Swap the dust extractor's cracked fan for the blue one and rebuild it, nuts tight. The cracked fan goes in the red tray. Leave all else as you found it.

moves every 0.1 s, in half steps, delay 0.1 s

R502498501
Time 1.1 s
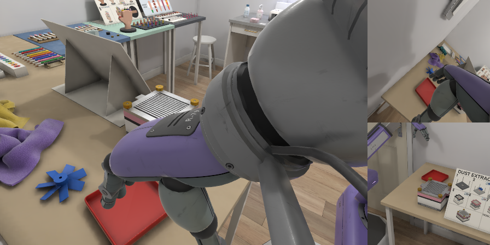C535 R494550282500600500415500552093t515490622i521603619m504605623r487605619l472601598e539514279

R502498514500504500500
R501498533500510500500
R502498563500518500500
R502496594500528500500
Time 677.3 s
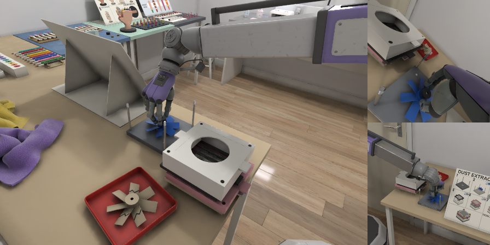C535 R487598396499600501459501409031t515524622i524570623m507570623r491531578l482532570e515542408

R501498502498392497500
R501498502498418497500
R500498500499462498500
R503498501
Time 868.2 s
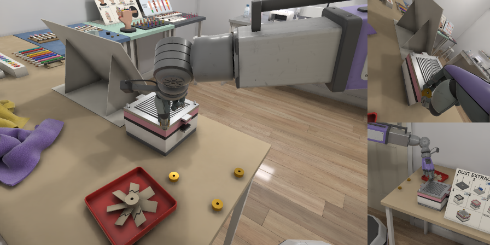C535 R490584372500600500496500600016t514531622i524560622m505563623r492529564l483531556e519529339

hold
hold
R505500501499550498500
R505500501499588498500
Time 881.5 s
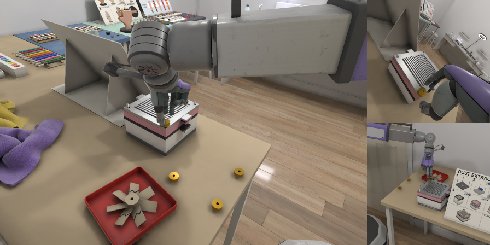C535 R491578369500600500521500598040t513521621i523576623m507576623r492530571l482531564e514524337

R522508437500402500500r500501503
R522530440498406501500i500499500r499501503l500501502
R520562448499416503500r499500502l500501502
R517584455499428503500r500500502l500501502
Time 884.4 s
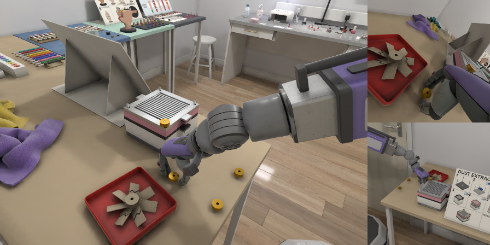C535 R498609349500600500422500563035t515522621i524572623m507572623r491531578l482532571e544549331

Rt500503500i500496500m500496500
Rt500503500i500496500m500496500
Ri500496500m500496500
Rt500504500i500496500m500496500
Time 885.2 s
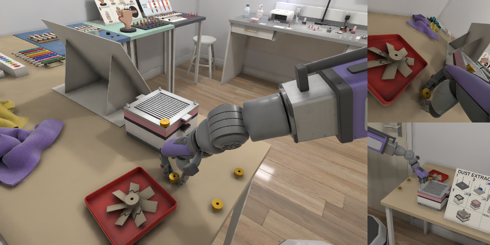C535 R498609349500600500422500563022t515526622i524562623m507563623r491531578l482532571e544549331

Rt501500500m500501500
Rt501506498i499500500m499498499r500500499
Rt502515495i499497499m499494497r500499496l501500497
Rt502522492i498493498m499489495l502499496
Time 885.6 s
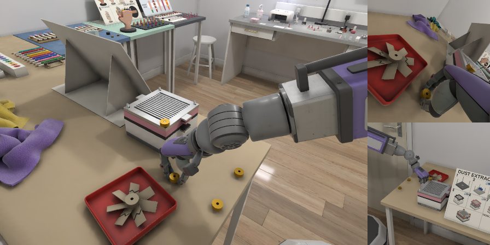C535 R498609349500600500422500563020t515527622i524561622m506562623r491531578l482532570e544549331

Rt502521493i498491498r500499496
R501496502t501516495i499492498m500490496r500499496l502499496
R501492502t501514496i499493499m500491497r500499496l501499496
R501488502t500513496i499494498m500492497r500499496l501499496
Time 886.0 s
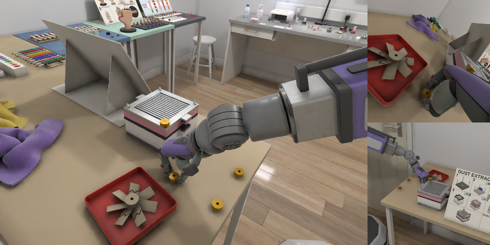C535 R498609349500600500422500563017t515529621i523561622m506562623r492530574l483530565e544549331

R501486502r500499496l501500496
R503490501r500499496l501500497
R503494501i499495499r500499496
Rr500499496l500500498
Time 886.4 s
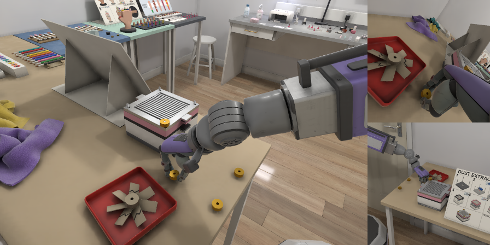C535 R498607349500600500422500563018t514529621i523561622m507562623r492529570l484530560e544547331

hold
Rr500500496l500501499
hold
R501496502500498500500r500500497l500501499
R502486503500492500500
R503472505500482500500
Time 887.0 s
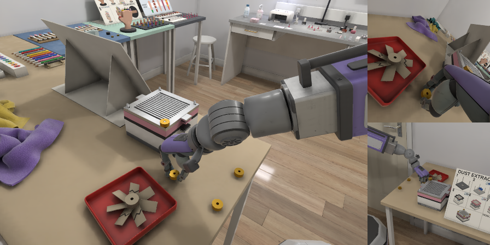C535 R498607349500600500422500562018t514529621i523561622m507562623r492528566l483531557e544547331

R505452511500464500500r500501498l501500500
R506434517498446501500
R507426524498434501500t501514495m499491496
R507428524498426501500t502517495i499493498m499490496
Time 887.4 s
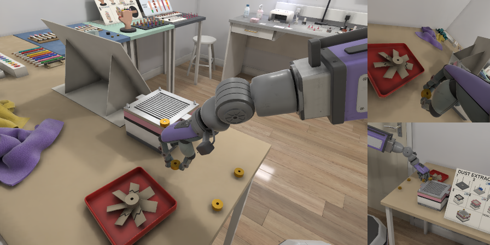C535 R498596351501600500407500535018t514529621i523561622m507562623r492529564l483531556e549536341

R506442525498420501500t502519494i499492498m499489495
R506456525498420501500t502520493
R507468526498420501500
R508476525498422501500m500488495
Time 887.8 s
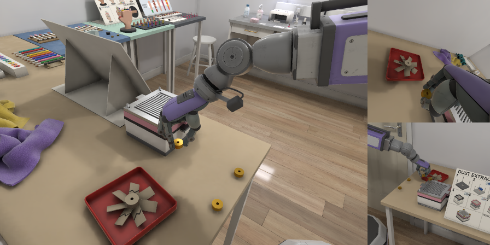C535 R499586355501600501401501486017t514529622i523561623m506562623r492529564l483531556e549529354

R507478524497422499500
R507480524497422499500
R507480526499422498500
R507480526499422498500
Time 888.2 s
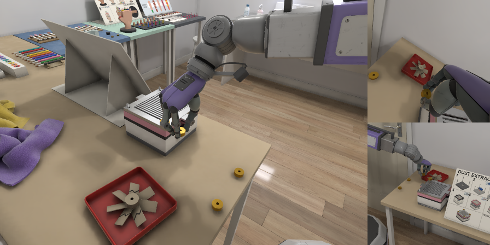C535 R501581360500600501424500435017t514529622i524560622m507562623r492529564l483531556e541526369

R507480524499422498500
R508482525499420498500
R509486527499424498500
R509488530499428498500
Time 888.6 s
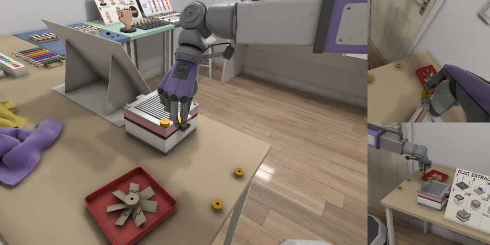C535 R502577365499600501472500404017t514529622i524560622m507562623r492529564l483531556e529523380

R513490541501444497500
R517490558501460497500
R522490574501478497500
R525490583
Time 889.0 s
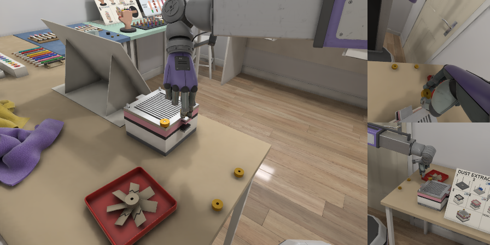C535 R504575374499600500514500401017t514529622i524560622m507562623r492529564l483531556e519522388

R526490585
R526490585
R522494574
R517500558
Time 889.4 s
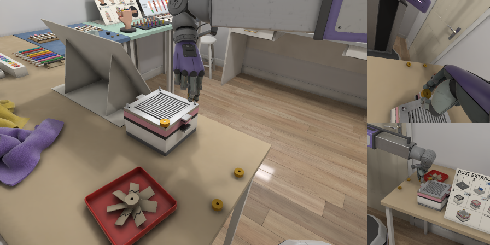C535 R509573392499600500517500401017t514529622i524560622m507562623r492529564l483531556e521520404

R511504533
R507506515t501516495i499494498m499490495
Rt501513496i499495499m499491496
hold
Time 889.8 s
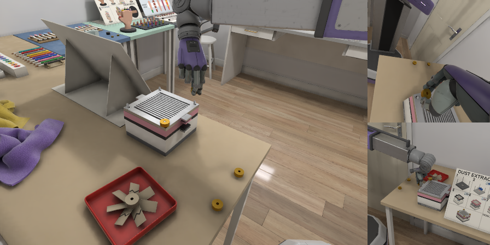C535 R511574400500600500517500401017t514529622i524561622m507562623r492529564l483531556e523521411

Rt501513496
hold
hold
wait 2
R503504501
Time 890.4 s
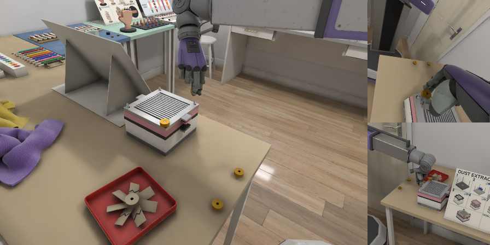C535 R511574400500600500517500401018t514529622i523560622m507562623r492529564l483531556e523521411

R503512501
R503520498
R503524498
R503520498
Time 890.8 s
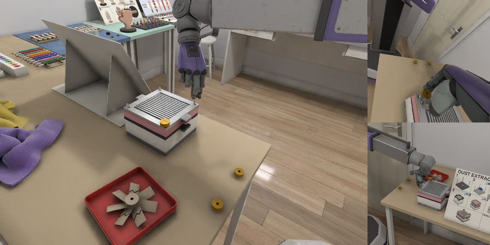C535 R512579400500600500517500401018t514529622i523560622m507562623r492529564l483531556e523525411

R502510499
R502502499
R503500501
hold
